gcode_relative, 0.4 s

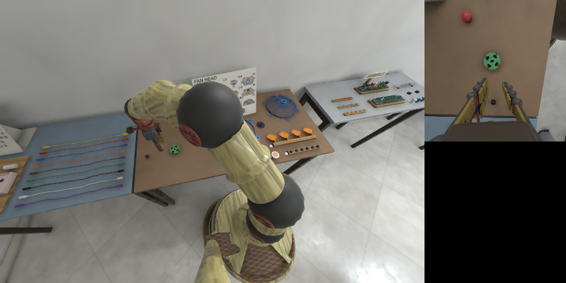R 463 408 114, 0 -1 -100, -99 -13 0, 36. Base. Camera 43 186 788, 51 -8 -86, -15 -99 0

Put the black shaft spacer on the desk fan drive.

G91 G1 X-4.2 Y77.5 Z-37.7 A-0.1 B0.1 C5.4 S35.9
